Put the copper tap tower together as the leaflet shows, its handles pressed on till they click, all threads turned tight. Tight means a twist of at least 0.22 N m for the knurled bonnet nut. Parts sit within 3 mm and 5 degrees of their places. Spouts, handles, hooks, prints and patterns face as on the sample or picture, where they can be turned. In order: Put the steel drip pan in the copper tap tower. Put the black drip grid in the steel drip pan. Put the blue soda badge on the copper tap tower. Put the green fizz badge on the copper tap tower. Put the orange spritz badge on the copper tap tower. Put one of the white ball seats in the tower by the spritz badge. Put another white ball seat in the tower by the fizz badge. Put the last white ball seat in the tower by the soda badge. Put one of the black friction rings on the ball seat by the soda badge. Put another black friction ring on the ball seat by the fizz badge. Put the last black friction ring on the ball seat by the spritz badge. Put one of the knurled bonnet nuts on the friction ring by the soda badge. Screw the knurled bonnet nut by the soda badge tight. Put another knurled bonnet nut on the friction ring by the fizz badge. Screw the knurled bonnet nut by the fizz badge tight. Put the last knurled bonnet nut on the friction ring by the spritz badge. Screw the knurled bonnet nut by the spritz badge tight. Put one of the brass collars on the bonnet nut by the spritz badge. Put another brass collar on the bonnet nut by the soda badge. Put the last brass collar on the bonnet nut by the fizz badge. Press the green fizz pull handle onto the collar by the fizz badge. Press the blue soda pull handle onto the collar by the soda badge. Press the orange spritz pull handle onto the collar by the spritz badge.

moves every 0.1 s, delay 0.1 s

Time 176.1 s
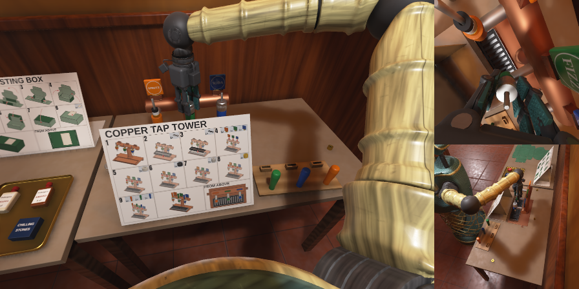C545 R473595393500600500559500581034e589520363

hold
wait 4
R498500499500523500500
R498500499500545500500e496487495
R498500499500553500500
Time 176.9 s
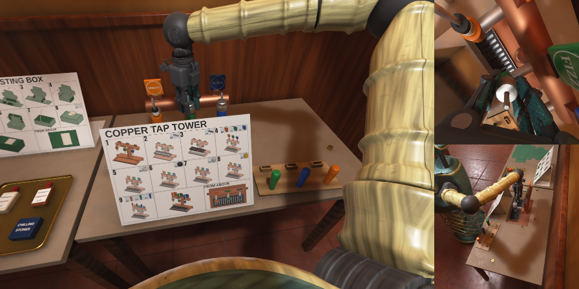C545 R473596393500600500575500566034e588517362

R499500499500554500500
R499500499500554500500e494483492
R498500499500554500500
R498500499500554500500e492482491
